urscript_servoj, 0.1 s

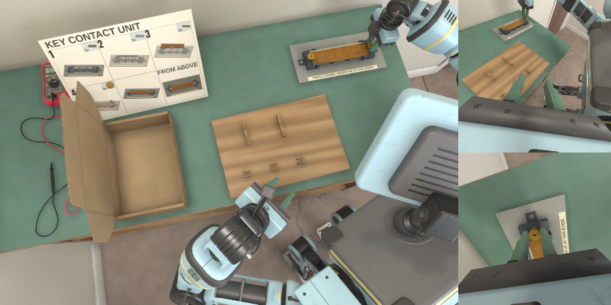R joints 125 51 -80 72 -93 100 135, 609 -412 50, 0 0 -100, -91 41 0, 23. L joints 99 49 -10 128 -61 94 2, 367 185 267, 14 -78 -61, -98 -18 0, 40. Torso joints 283. Base. Camera 352 355 1049, 20 -14 -97, -55 -83 1
servoj([2.1881, 0.8946, -1.3971, 1.2639, -1.6167, 1.7473, 2.3558]) # right
rq_move(201) # right
servoj([1.7349, 0.8628, -0.1663, 2.2396, -1.0667, 1.6398, 0.0425]) # left
rq_move(163) # left
set_torso([0.283])
set_base([0.000, 0.000, 0.0000])

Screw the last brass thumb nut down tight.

servoj([2.1806, 0.8964, -1.3811, 1.2715, -1.6233, 1.7550, 2.7481]) # right
rq_move(255) # right
servoj([1.7334, 0.8638, -0.1641, 2.2409, -1.0656, 1.6394, 0.0423]) # left
